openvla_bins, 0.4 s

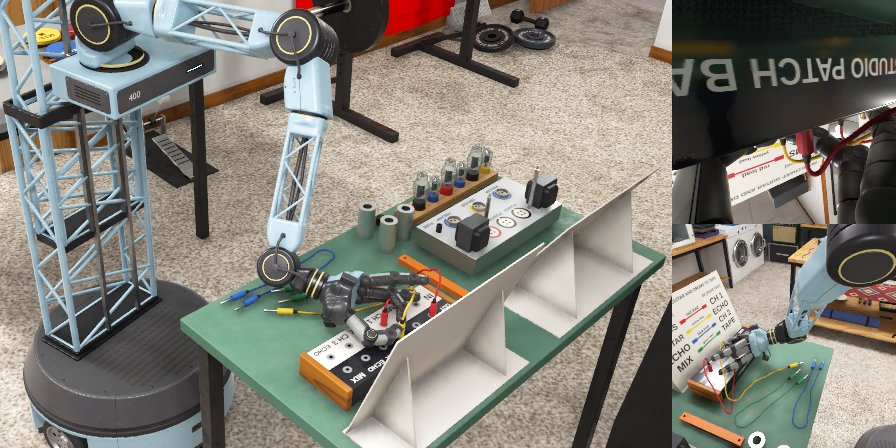R 134 203 1692, 90 42 -8, 36 -65 67, 7, tips 0 -19 158, 30 105 171, 0 12 159, -30 106 171. Base. Camera 1184, 5 -83 -55

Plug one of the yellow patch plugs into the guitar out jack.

125 122 124 124 111 139 47 128 123 129 128 134 123 128 138 130 128 133 123 128 128 128
